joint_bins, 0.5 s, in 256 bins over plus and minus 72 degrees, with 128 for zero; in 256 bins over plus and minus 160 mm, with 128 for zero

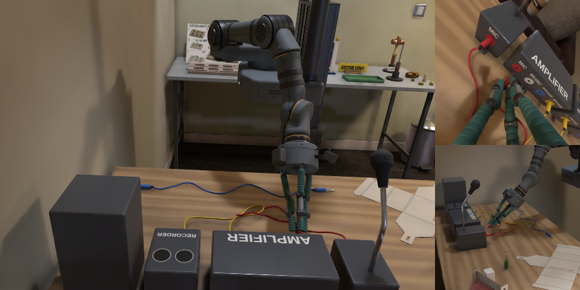R joints -12 -105 73 79 66 -26 60, 24 621 60, 2 70 -72, 2 72 70, 16. Torso joints 788. Base. Camera 234 1310 588, -1 -91 -43, -100 -1 5

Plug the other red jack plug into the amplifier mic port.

119 139 129 124 131 130 123 0 128 128 128 128
